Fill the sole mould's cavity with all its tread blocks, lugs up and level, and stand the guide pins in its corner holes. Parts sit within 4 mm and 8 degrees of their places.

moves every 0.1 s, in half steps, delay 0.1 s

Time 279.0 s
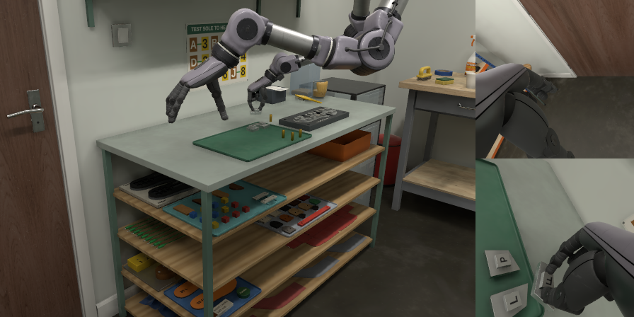C521 R518619713499600503400499493009t515530624i522561625m505545563r488543556l472540551e615542699 L474569491500600500600500505096t515512623i526395624m505394625r484394622l460398603e574536514

R577496532498432501500
R581496534500430503500
R585496535501430502500
R586496537500430500500
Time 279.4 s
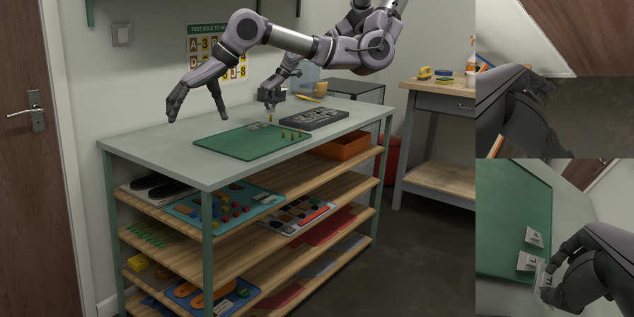C521 R533618719495600503415497447009t515530624i522561625m505545563r488543556l472540551e621527718 L474569491500600500600500505096t515512623i526395624m505394625r484394622l460398603e574536514

R589498537498430501500
R589498537497432503500
R593498539497432503500
R595498540497430500500
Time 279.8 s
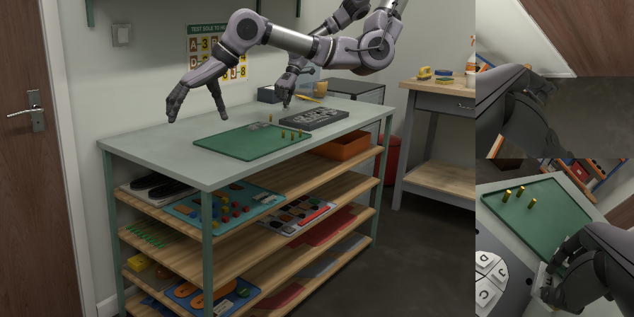C521 R551617727492600501450497414009t515530624i522561625m505545563r488543556l472540551e619514730 L474569491500600500600500505096t515512623i526395624m505394625r484394622l460398603e574536514

R602498542497428500500
R602498542498430501500
R606500544498432501500
R603500544497434500500
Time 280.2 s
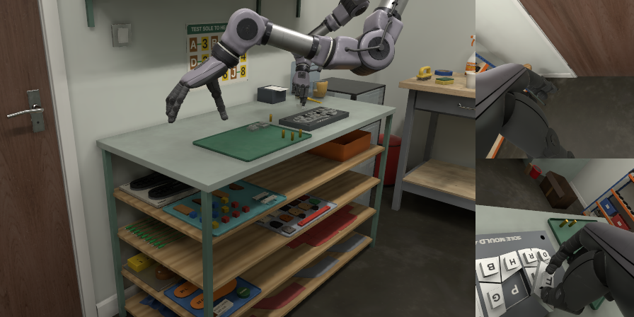C521 R571617735491599496497496400009t515530624i522561625m505545563r488543556l472540551e618510733 L474569491500600500600500505096t515512623i526395624m505394625r484394622l460398603e575536514

R600500541497436500500
R593502539499440498500
R584508534499448498500
R570514530499458498500
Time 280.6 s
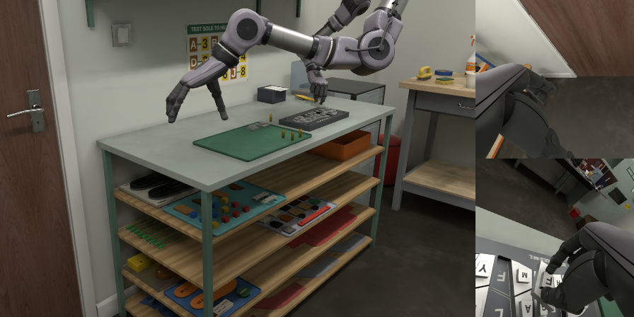C521 R591617743492599491540494408009t515530624i522561625m505545563r488543556l472540551e619510733 L474569491500600500600500505096t515512623i526395624m505394625r484394622l460398603e575536514

R549526521499472498500
R526536512500484497500
R511538504
R503530500502498499500
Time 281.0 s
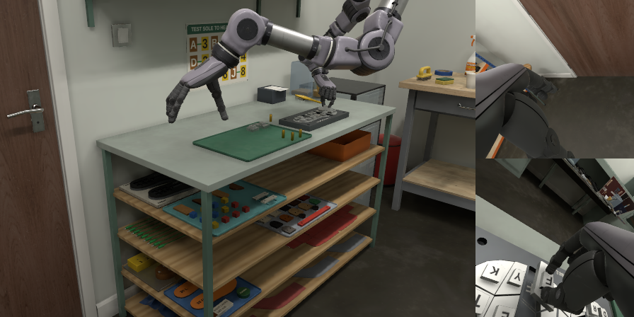C521 R599623746494599488556493417009t515530624i522561625m505545563r488543556l472540551e618516728 L474569491500600500600500505096t515512623i526395624m505394625r484394622l460398603e575536514

R503516500
hold
R500500500
hold
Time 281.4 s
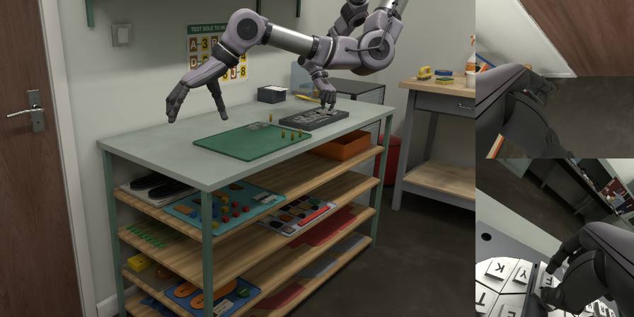C521 R600626746494599489556494417009t515530624i522561625m505545563r488543556l472540551e616521725 L474569491500600500600500505096t515512623i526395624m505394625r484394622l460398603e575536514

Rt500509498
hold
hold
hold
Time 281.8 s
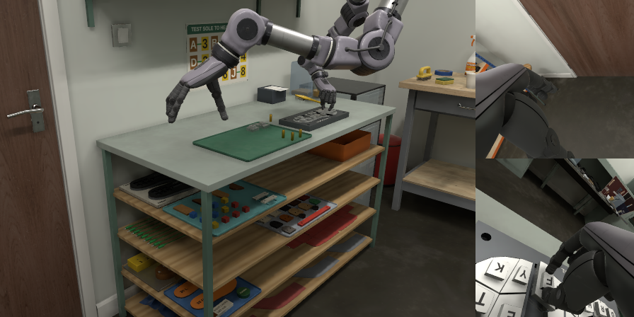C521 R600626746495599489556494417008t513530624i522561625m505545563r488543556l472540551e616521725 L474569491500600500600500505096t515512623i526395624m505394625r484394622l460398603e575536514

Rt503509498
R500500497
hold
hold
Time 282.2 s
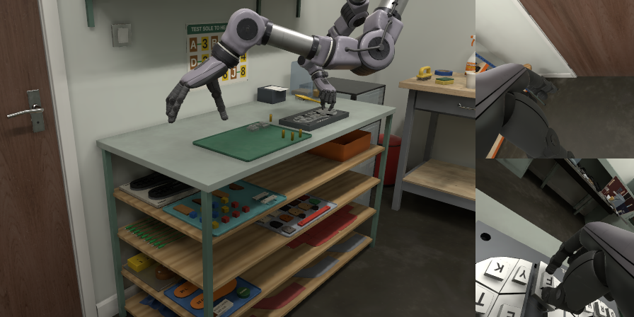C521 R600626746495599489556494417008t514530624i522561625m505545563r488543556l472540551e616521725 L474569491500600500600500505096t515512623i526395624m505394625r484394622l460398603e575536514

hold
R500504500
R500506500498500501500
R500506500
R501504502
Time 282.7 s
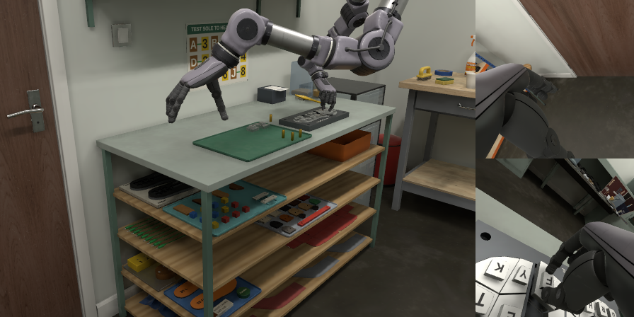C521 R600627746494599488556494417008t514530624i522561625m505545563r488543556l472540551e616521725 L474569491500600500600500505096t515512623i526395624m505394625r484394622l460398603e575536514

R501504502
hold
R501502502
hold
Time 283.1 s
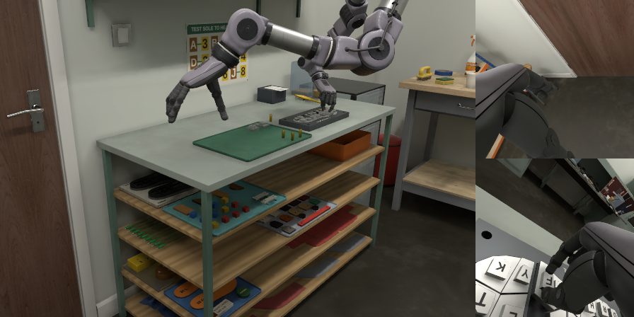C521 R600628746494599488556493417008t514530624i522561625m505545563r488543556l472540551e615522724 L474569491500600500600500505096t515512623i526395624m505394625r484394622l460398603e575536514

R500502500503500500500
R499504498504500499500
R499504498506500498500
R497504497506500495500
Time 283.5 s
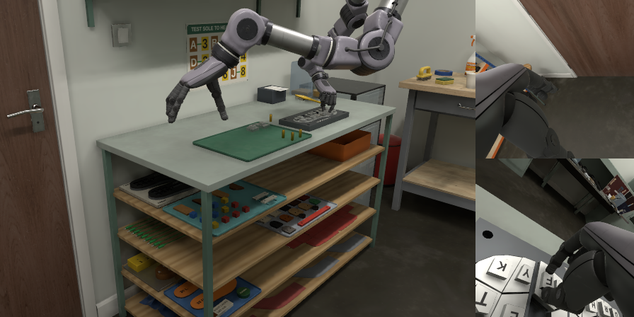C521 R600628746494599490556495417008t514530624i522561625m505545563r488543556l472540551e615522724 L474569491500600500600500505096t515512623i526395624m505394625r484394622l460398603e575536514

R500502497505500496500
hold
hold
hold
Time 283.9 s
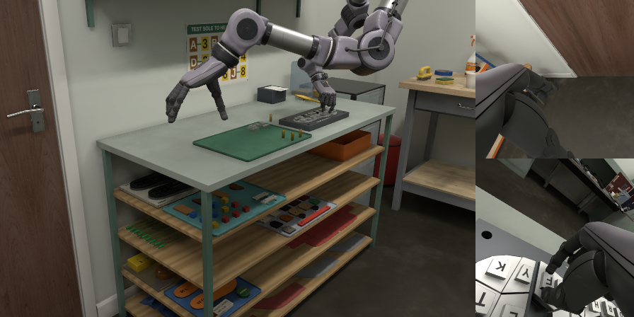C521 R600629746496600493556496417008t514530624i522561625m505545563r488543556l472540551e616522724 L474569491500600500600500505096t515512623i526395624m505394625r484394622l460398603e575536514

R497502497506500498500
R497504497510500494500
R499506496510500494500
R500506497507500496500
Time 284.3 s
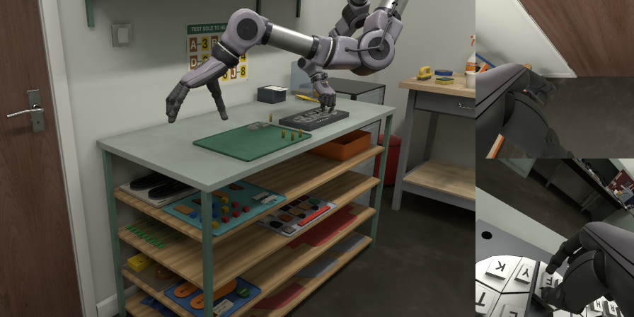C521 R600629745498600496556498417008t514530624i522561625m505545563r488543556l472540551e617522724 L474569491500600500600500505096t515512623i526395624m505394625r484394622l460398603e575536514

R502506499505500496500
R502506499
R502504499
R504502499
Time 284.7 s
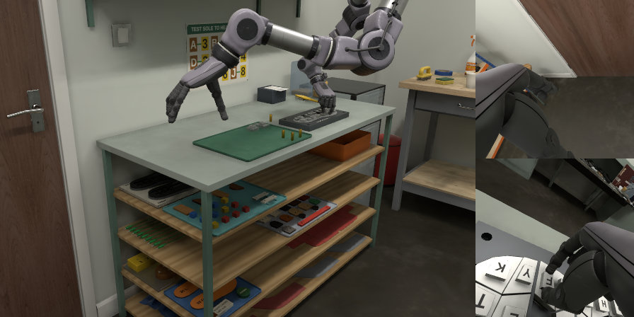C521 R600630745501600500556499417008t514530624i522561625m505545563r488543556l472540551e618524722 L474569491500600500600500505096t515512623i526395624m505394625r484394622l460398603e575536514

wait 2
R503502500t501505499i499496499
Rt500501500i500501500
Rt500499500
hold
Rt501498500i500501500
hold
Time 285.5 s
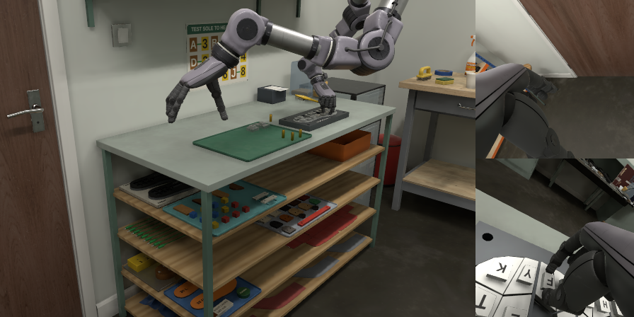C521 R600631745501600500556500417011t513528624i522563625m505545563r488543556l472540551e618524722 L474569491500600500600500505096t515512623i526395624m505394625r484394622l460398603e575536514

Rt501497500i500503500
Rt501497500
Rt501497500i500503500
hold
R500500500
R500498500t501498501
R500490500t501499501i500501501m500498511r500497510l501498509
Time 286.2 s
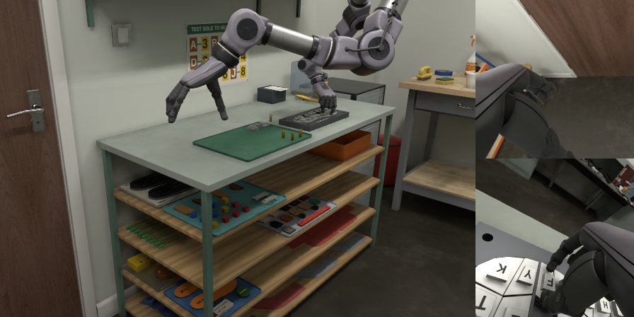C521 R601631745501600500556499417015t514526624i522566625m505545563r488543556l472540551e618524722 L474569491500600500600500505096t515512623i526395624m505394625r484394622l460398603e575536514

R500476500t501503500i500498500l501498508
R494462500500502500500t500502500i500501500
R484454493498508501500t500501500i500500499m500501503l500500502
R461460478498518501500i500501500
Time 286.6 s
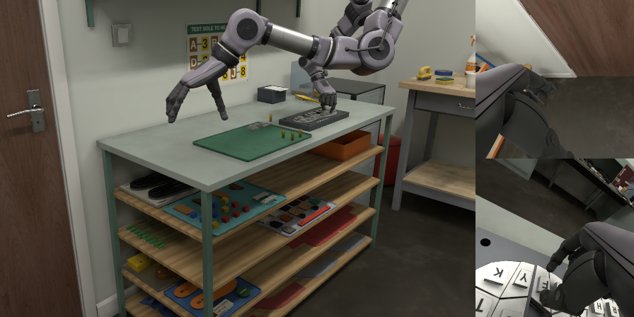C521 R600626745501600500555500417013t515526624i522566626m505543573r489540565l473538559e621519726 L474569491500600500600500505096t515512623i526395624m505394625r484394622l460398603e575536514

R435474461500532500500
R415488449500542500500
R408496450498546501500
R405498450498548501500
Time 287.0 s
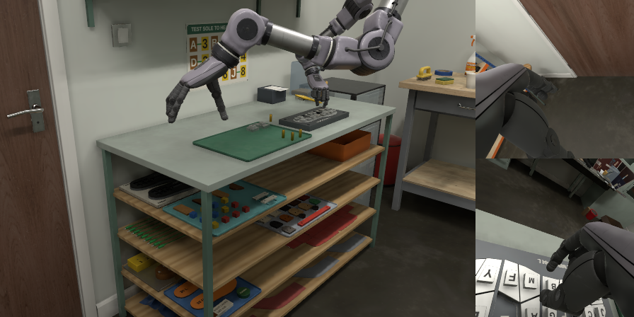C521 R589620738501600500538500407014t515526625i522567626m505544574r489540566l473538559e621513730 L474569491500600500600500505096t515512623i526395624m505394625r484394622l460398603e575536514

R405500447498548501500
R407502445498546501500
R405502447498546501500
R404500448501548502500
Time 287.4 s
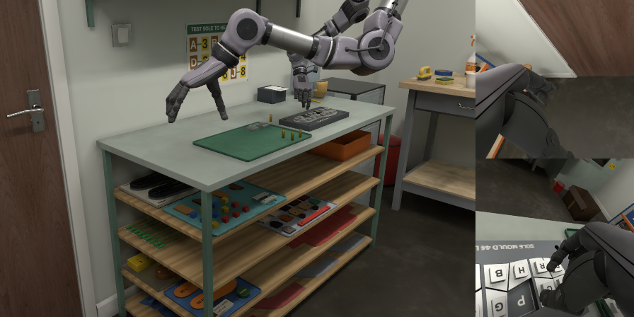C521 R569620728501600500505500400014t515526625i522567626m505544574r489540566l473538559e617517728 L474569491500600500600500505096t515512623i526395624m505394625r484394622l460398603e575536514

R406500448501546502500
R405500447501548502500
R404500445498548501500
R405500447500548500500
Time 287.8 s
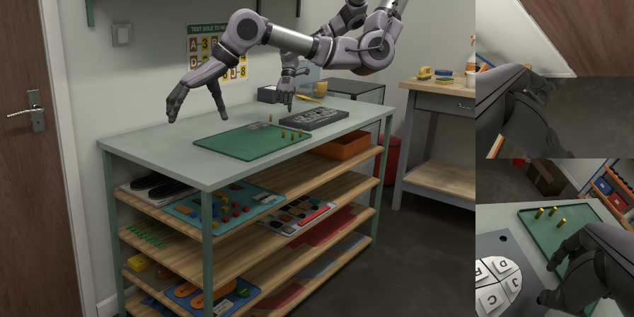C521 R549620717501600500472500404014t515526625i522567626m505544574r489540566l473538559e614524723 L474569491500600500600500505096t515512623i526395624m505394625r484394622l460398603e575536514

R405500447501546502500
R409500449501544502500
R412500449501544502500
R419502454501542502500
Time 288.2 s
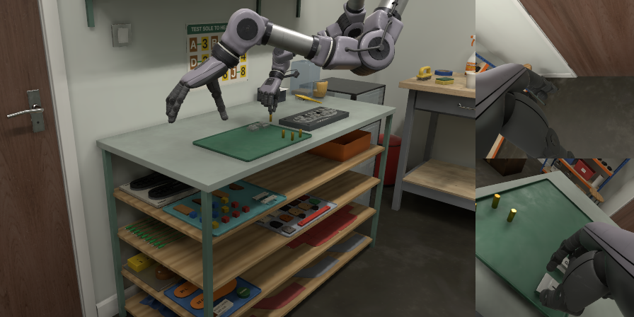C521 R530620706501600499443500418014t515526625i522567626m505544574r489540566l473538559e610533714 L474569491500600500600500505096t515512623i526395624m505394625r484394622l460398603e575536514

R429504460501536502500
R440510467501530502500
R454518474501524502500
R472524482503514500500
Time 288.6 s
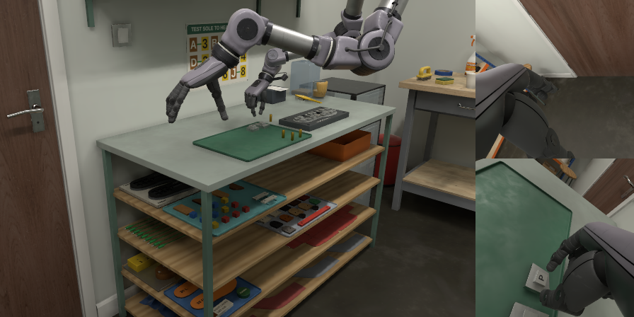C521 R515621698500600499423500436014t515526625i522567626m505544574r489540566l473538559e605541702 L474569491500600500600500505096t515512623i526395624m505394625r484394622l460398603e575536514

R485526492503508500500
R497520500
R501512502500500500500
hold
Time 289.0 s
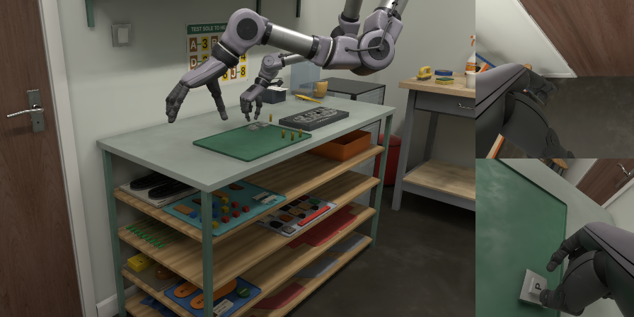C521 R511626695500600500419500442014t515526625i522567626m505544574r489540566l473538559e601544696 L474569491500600500600500505096t515512623i526395624m505394625r484394622l460398603e575536514

hold
hold
hold
R501512502
R503522500501502502500
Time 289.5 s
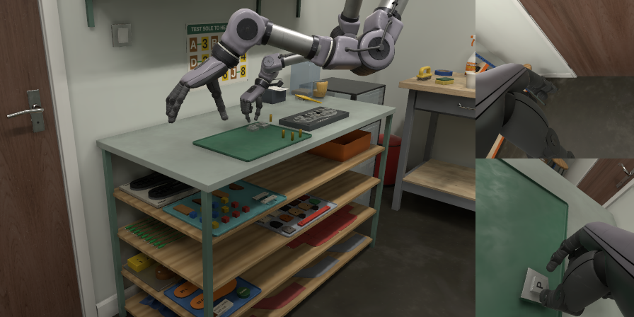C521 R511626696500600500419500442014t515526625i522567626m505544574r489540566l473538559e600544695 L474569491500600500600500505096t515512623i526395624m505394625r484394622l460398603e575536514

R503526500
R500524500
R498518501
R500514500
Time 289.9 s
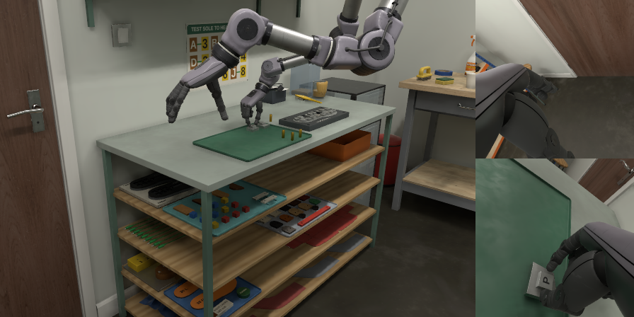C521 R511631696500600500418500442014t515526625i522567626m505544574r489540566l473538559e599545694 L474569491500600500600500505096t515512623i526395624m505394625r484394622l460398603e575536514

R502508499
R500504500
Rt500502500i500499500
Rt500506500i499496500
hold
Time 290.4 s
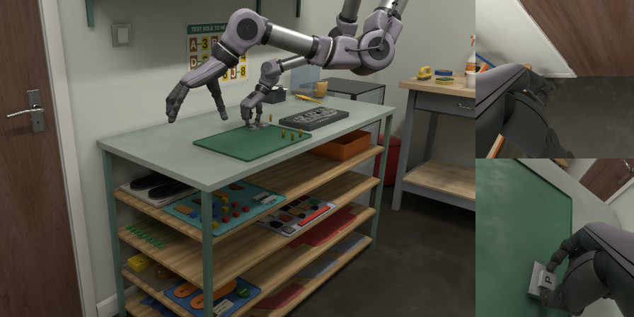C521 R511633696499600500418500442013t515526625i522566625m505544574r489540566l473538559e598545693 L474569491500600500600500505096t515512623i526395624m505394625r484394622l460398603e575536514

Rt500501500
Ri499495500
Rt500504499i500499500
Rt501509498i500495498m500500499r500501499l500500499
Rt501513497i499492497m500500497r500500497l500500497
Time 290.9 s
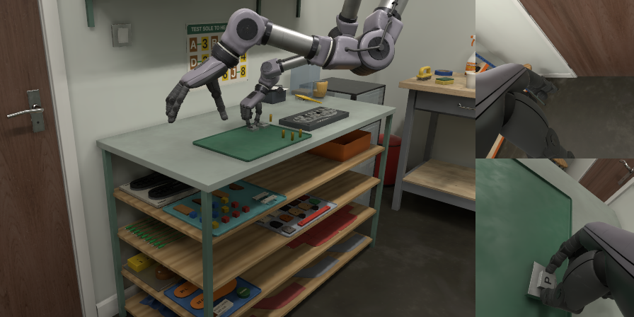C521 R511632696499600500418500442010t514528625i522563626m505544574r489540566l473538559e598545693 L474569491500600500600500505096t515512623i526395624m505394625r484394622l460398603e575536514

hold
Rm500500497r500500497
R500500500m500500497r500500497l500500498
Rm500500497l500500498
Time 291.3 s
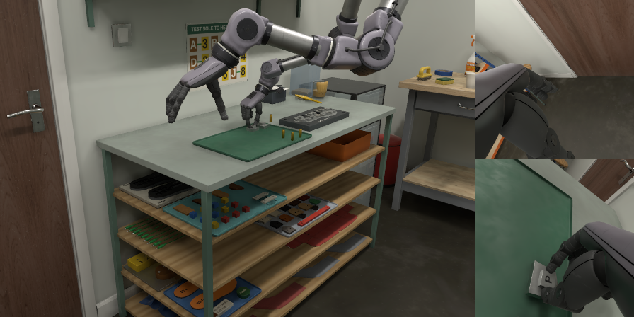C521 R511633696500600500418500442009t514529625i522563625m505544571r489540562l473538556e598545693 L474569491500600500600500505096t515512623i526395624m505394625r484394622l460398603e575536514

R500498500m500500497r500500497l500500498
R500492500m500500497l500501498
R500484500t502511497m500500497r500501497l500501498
R501468502
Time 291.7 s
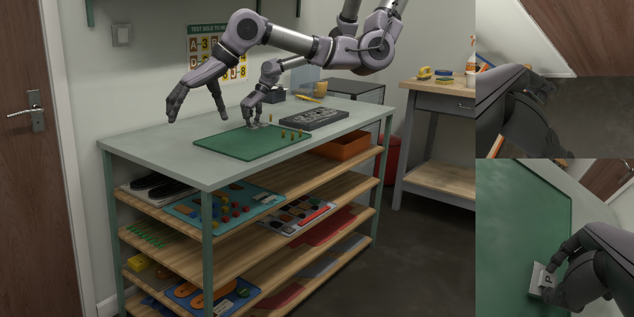C521 R511632696500600500418500442009t514530625i522563625m505544567r489540559l473538554e598545693 L474569491500600500600500505096t515512623i526395624m505394625r484394622l460398603e575536514

R501456502m500500497r500501498l500501498
R500448500
R499452498
R500470500m500501499r500502499l500501499
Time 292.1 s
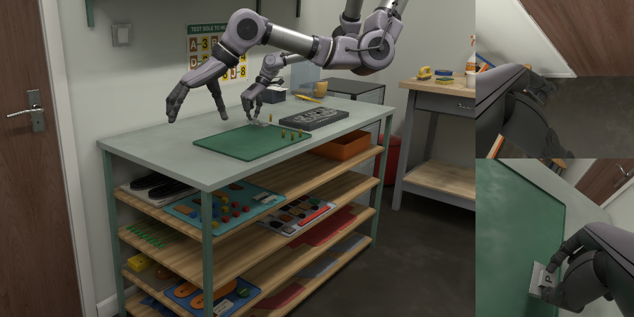C521 R511623696500600501418500442009t514530625i522563625m505544564r488541557l472539552e602544696 L474569491500600500600500505096t515512623i526395624m505394625r484394622l460398603e575536514

R500490500
hold
hold
R511498507498514501500
R520496512498528501500
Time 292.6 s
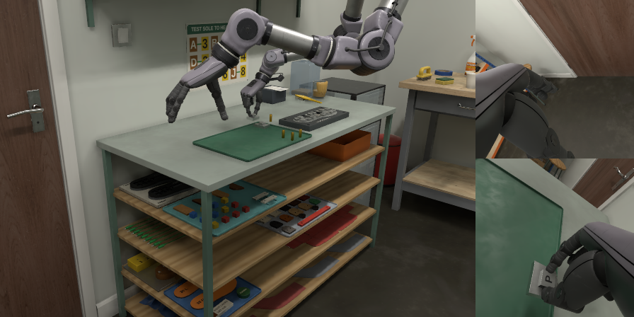C521 R511620696500600500418500442009t514530625i522563625m505545563r488543556l472540551e604543698 L474569491500600500600500505096t515512623i526395624m505394625r484394622l460398603e575536514

R532496520500544500500
R538496523501554502500
R545496525500564503500
R550496528500568503500
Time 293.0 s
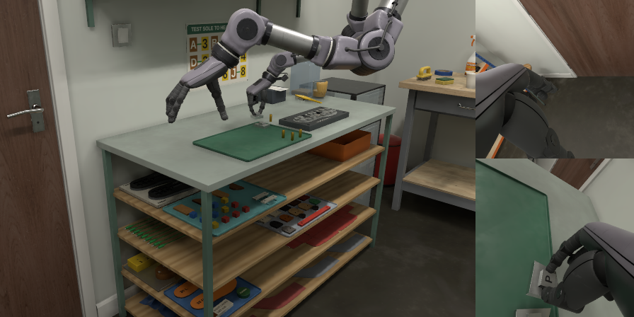C521 R517619699499600500405499468009t514530625i522563625m505545563r488543556l472540551e614542698 L474569491500600500600500505096t515512623i526395624m505394625r484394622l460398603e575536514

R550494528503572503500
R547494528504572505500
R550496528503574503500
R551496530503574503500
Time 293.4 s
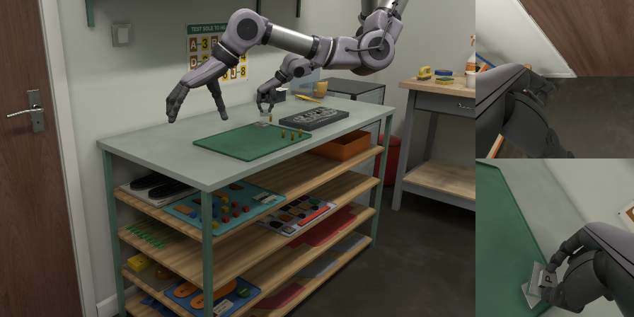C521 R527618705498600501401498517009t514530625i522563625m505545563r488543556l472540551e627542693 L474569491500600500600500505096t515512623i526395624m505394625r484394622l460398603e575536514

R550496531504574502500
R549498530504572502500
R549500530506572500500
R550502531504574499500
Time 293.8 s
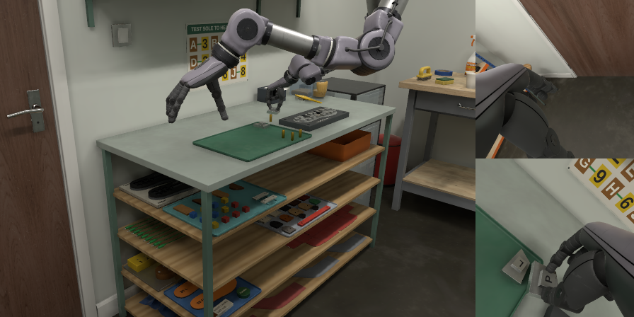C521 R537617711497600504423496563009t514530625i522563625m505545563r488543556l472540551e634541688 L474569491500600500600500505096t515512623i526395624m505394625r484394622l460398603e575536514

R549502530504574499500
R549500530504572499500t503511497i499491497
R549500530506572498500
R549500530505574496500
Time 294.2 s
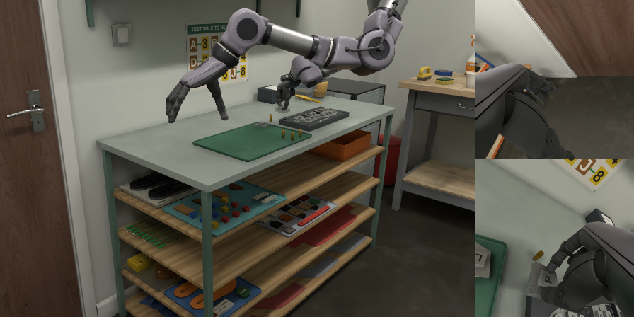C521 R547617718500600507464494593008t514531624i522563625m505545563r488543556l472540551e633543684 L474569491500600500600500505096t515512623i526395624m505394625r484394622l460398603e575536514

R550500531503574497500
R549500530503572497500
R550500531503572495500
R547500531503574495500
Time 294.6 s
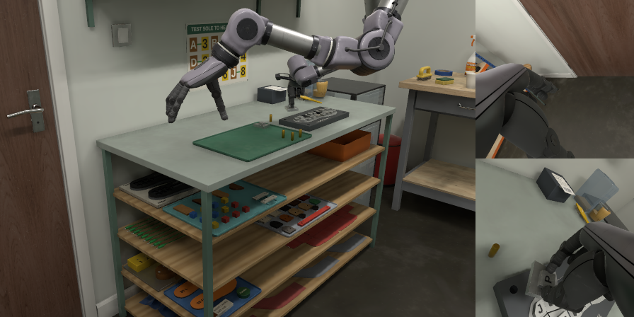C521 R558617724504600508515492599008t515531624i522563625m505545563r488543556l472540551e629544685 L474569491500600500600500505096t515512623i526395624m505394625r484394622l460398603e575536514

R547502531500572494500
R546502529500568494500
R543506526500562494500
R535510523500554494500
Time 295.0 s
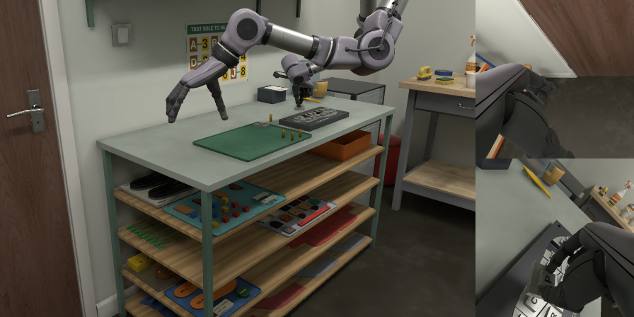C521 R568618730509599505560490579008t515531624i522563625m505545563r488543556l472540551e623544691 L474569491500600500600500505096t515512623i526395624m505394625r484394622l460398603e575536514

R527522516499540496500t502509498i499490497
R518532511500526497500
R508534504
R503530500
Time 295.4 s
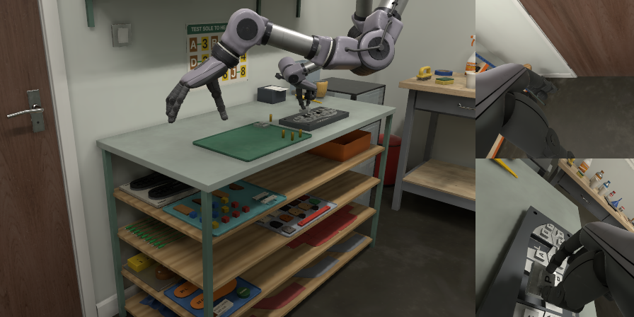C521 R573622734513599503580488558008t515531624i522562625m505545563r488543556l472540551e618543696 L474569491500600500600500505096t515512623i526395624m505394625r484394622l460398603e575536514

R499516498
hold
hold
hold
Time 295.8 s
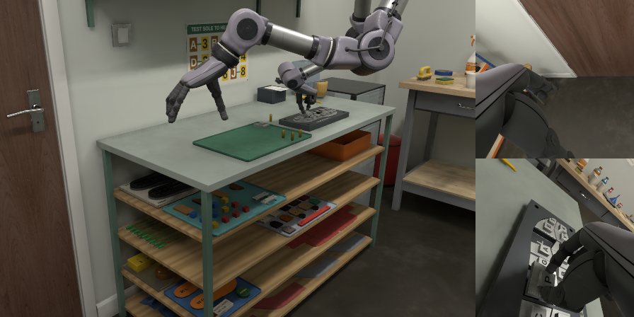C521 R574626733513599502581488557008t515531624i522562625m505545563r488543556l472540551e615544694 L474569491500600500600500505096t515512623i526395624m505394625r484394622l460398603e575536514

hold
R503504503498500501500
R504506505495498504500
R504506505
R501504502
